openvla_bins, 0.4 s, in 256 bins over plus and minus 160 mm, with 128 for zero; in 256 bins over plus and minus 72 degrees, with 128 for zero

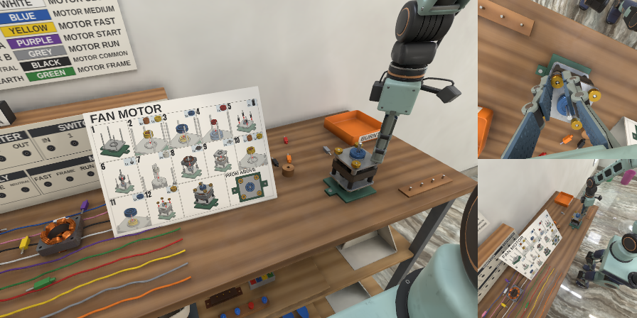R 342 -18 600, 6 81 59, -53 52 -67, 18. Base. Camera 489, -6 -81 -59

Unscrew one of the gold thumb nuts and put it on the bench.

129 128 128 124 75 89 60 128 128 128
